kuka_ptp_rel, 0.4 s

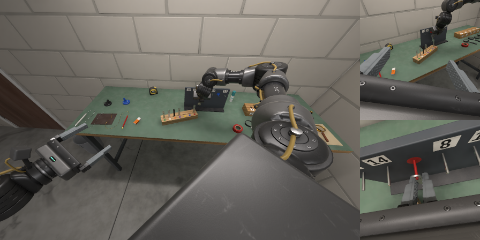R joints 82 71 -97 97 -60 -41 -25, 544 -611 111, 45 -45 -78, -71 -70 0, 11. L joints 34 23 -19 129 -62 -12 -125, 470 17 304, 29 -95 -12, -92 -25 -29, 110. Torso joints 767. Camera 110 -52 642, 51 -44 -74, -65 -76 0

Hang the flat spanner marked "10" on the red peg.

R: PTP_REL {A1 -0.22, A2 -0.24, A3 0.09, A4 -2.09, A5 1.50, A6 0.90, A7 -2.13}
R: GRIP(0.0)
